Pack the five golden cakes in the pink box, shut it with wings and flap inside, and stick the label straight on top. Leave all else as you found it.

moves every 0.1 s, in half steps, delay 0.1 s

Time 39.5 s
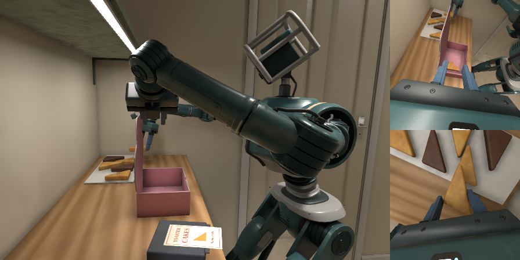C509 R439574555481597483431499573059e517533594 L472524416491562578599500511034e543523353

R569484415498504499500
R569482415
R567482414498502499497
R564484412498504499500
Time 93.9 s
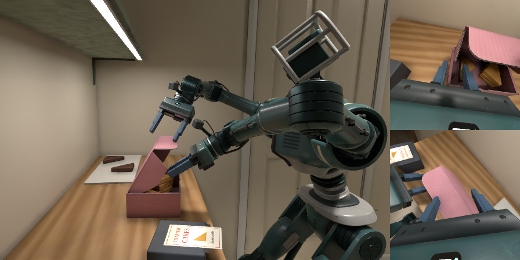C509 R472540455458575449410472533075e520503553 L484562430418557499500502600034e551508362

R504506500 L530500448514506471500
R507514499 L504498424520508472466
R510520499 L472500431522510473500e561512457
R512520500e502498504 L446504458523512476500e518504489
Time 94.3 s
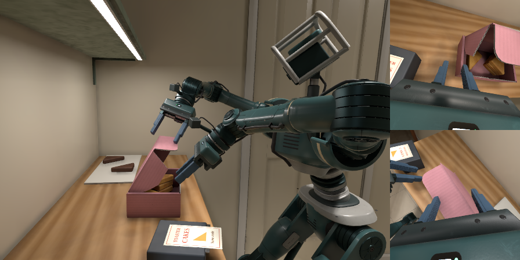C509 R473542455458575449410472533075e520503553 L488562418432573509504492600028e564509351

R510520503 L422506483523512476500
R510520503 L411508495524512474500
R509520500 L406508500524512474500
R509520500 L406510500524510474500
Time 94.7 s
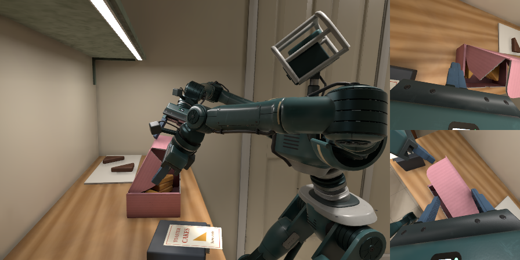C509 R476545455458575449410472533076e521504554 L471564414448581526509475596000e562510353

R509526500 L412510501523510476500
R511532501 L417510504522510478500
R509534500 L427512516521510480500
R504534500 L436518528518508480500
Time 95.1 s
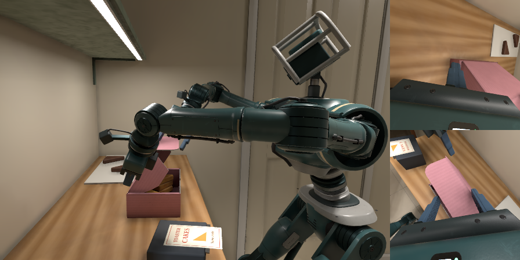C509 R478547455456574449411470533075e521504555 L453566415465584542509458590000e546518364

R500530500 L451524550514508483500
L468528576511506488500
L481532595509502492500
L489534600507502492500
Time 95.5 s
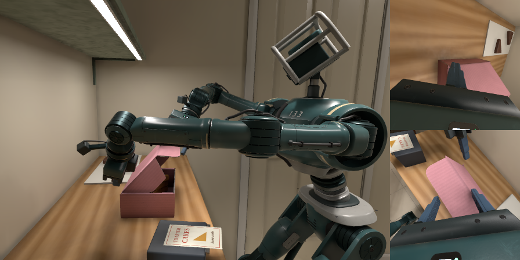C509 R479550455457575449410471533076e520505555 L445571428478582553508448585000e532525384

R496510500 L496530588507502492500
R494520499 L502526570506502494500
R487530499 L507522545
R483538497 L517522530502502497500
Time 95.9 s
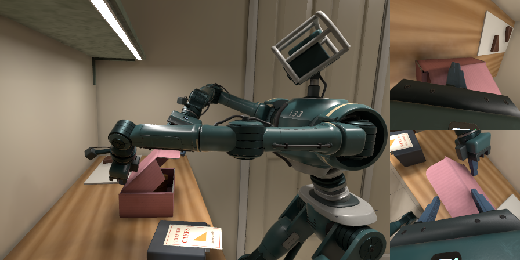C509 R479552455457575449410471533075e520506555 L444576444482581556506444583000e528529396

R476546498 L524524527
R470552497
R464554498 L515534506498504492500
hold
